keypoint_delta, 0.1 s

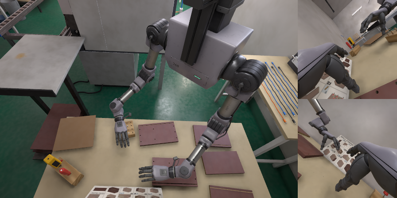R -123 968 386, 17 73 -66, 22 -68 -70, 96, tips 15 -12 123, 26 105 124, 5 106 125, -16 106 122, -40 102 103. L 29 996 202, -61 79 -1, 79 61 0, 96, tips 15 12 123, 26 -105 124, 5 -106 125, -16 -106 122, -40 -102 103. Base. Camera 1855, 3 79 61, 100 -3 0

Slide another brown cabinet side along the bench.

R513505498509501507530504512t500500500r500500500 L527500535499501498499501494t500500500i500500500m500500500 B500500500
